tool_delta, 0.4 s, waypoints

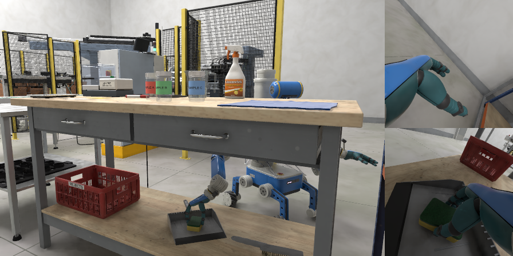R 12 666 1266, -10 94 -32, -96 0 29, 56, tips 15 7 125, 21 79 127, 4 78 128. L 1051 448 1551, 43 28 -86, -86 -15 -48, 92, tips 15 6 124, 21 -101 126, 4 -100 125. Base. Camera 944, 0 15 99, 100 0 0

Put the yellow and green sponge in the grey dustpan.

R499501501501500499530t500489499i500518498m500520497 L501500500500500500501t500500500i500500500m500500500 B500500500
